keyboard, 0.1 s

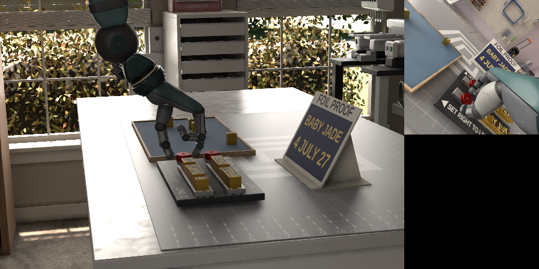R -42 301 1216, 0 100 -1, 98 0 21, 20, tips 15 22 124, 15 71 125, 6 44 74. Base. Camera 348, 0 22 98, 100 2 0

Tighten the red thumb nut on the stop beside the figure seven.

> r3 k1 q2
